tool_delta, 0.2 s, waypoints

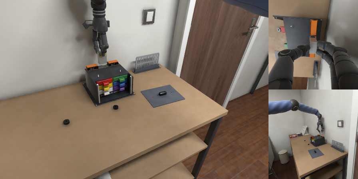R -160 378 909, 0 100 0, -49 0 87, 18, tips 0 -21 176, 15 20 178, -15 20 178. Base. Camera 1388, 2 56 83, 100 -4 0

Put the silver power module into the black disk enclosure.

R501501523500500499485t500533482i500472487m500473488 B500500499
